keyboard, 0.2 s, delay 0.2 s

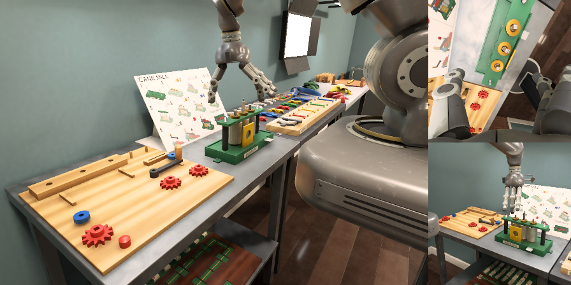R 75 175 866, 11 99 4, 95 -10 -30, 149, tips 0 -88 177, 30 125 157, 0 84 179, -30 125 157. Base. Camera 384, 0 37 93, 100 0 0

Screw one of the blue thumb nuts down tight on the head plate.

> a27 f2 s30 q4 x31 thumb 0 4 0 middle 0 -8 0
